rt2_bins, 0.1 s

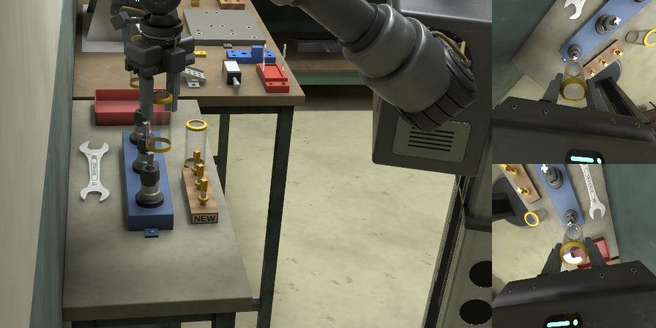R 598 -72 229, 0 0 -100, 99 14 0, 42. L 495 183 230, 0 0 -100, -59 -81 0, 42. Base. Camera 211 1352 786, 10 -87 -48, -99 -15 7

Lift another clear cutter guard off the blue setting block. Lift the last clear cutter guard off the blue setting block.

0 134 119 113 128 128 128 180 119 134 113 128 128 128 180 128 128 128
